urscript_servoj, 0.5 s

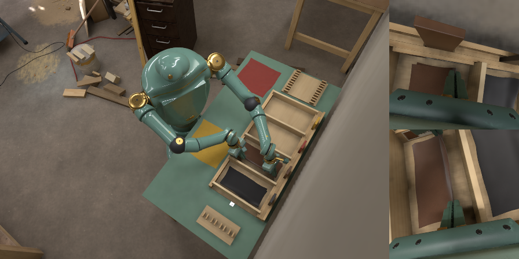R joints 91 -7 -106 74 78 -70 89, 537 138 846, 44 21 -88, 42 -91 -1, 2. L joints 70 18 -51 54 62 -86 74, 715 225 846, 43 4 -90, 35 -93 13, 2. Torso joints 285. Base. Camera 980 -291 2396, -43 16 -89, 51 86 -9
servoj([1.5966, -0.1233, -1.8513, 1.2917, 1.3546, -1.2285, 1.5547]) # right
rq_move(250) # right
servoj([1.2223, 0.3126, -0.8820, 0.9442, 1.0871, -1.4963, 1.2854]) # left
rq_move(250) # left
set_torso([0.285])
set_base([0.000, 0.000, 0.0000])

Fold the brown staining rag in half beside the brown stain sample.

servoj([1.5828, -0.1169, -1.8654, 1.2885, 1.3296, -1.2246, 1.5613]) # right
rq_move(248) # right
servoj([1.2252, 0.2828, -0.8905, 0.8932, 1.0654, -1.4579, 1.2671]) # left
rq_move(255) # left
set_base([0.000, 0.000, -0.0002])
